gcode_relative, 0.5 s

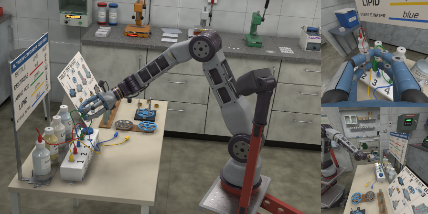R 962 198 227, 54 74 -40, 80 -60 -5, 0, tips 18 -6 146, 18 4 146, -18 13 146, -18 -12 146. Base. Camera -1 1514 1025, 38 -82 -42, -89 -45 7

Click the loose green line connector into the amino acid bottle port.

G91 G1 X58.3 Y67.3 Z-3.2 A15.1 B-9.2 C-2.5 S0.0
